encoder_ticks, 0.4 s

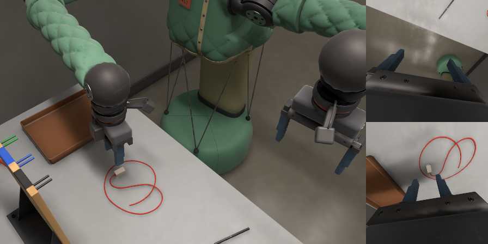R joints 101 0 -91 75 -85 92 -89, 798 262 79, 9 -3 -100, 29 96 -1, 44. L joints 149 79 -128 102 104 -108 21, 619 638 221, 0 0 -100, 0 -100 0, 110. Torso joints 460. Camera 1063 690 715, -52 -42 -74, -63 77 0
3197,2053,1011,2902,1078,3092,1037,44,3748,2947,596,3204,3228,816,2290,110,460

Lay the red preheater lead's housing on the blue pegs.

3185,2047,1004,2900,1066,3078,1044,44,3748,2948,596,3205,3228,816,2291,110,460
